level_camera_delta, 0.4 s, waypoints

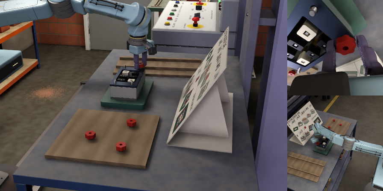R -22 515 1364, -1 100 1, 65 0 76, 34. Base. Camera 615, 0 43 90, 100 0 0

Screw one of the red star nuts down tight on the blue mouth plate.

R511499494500417498509
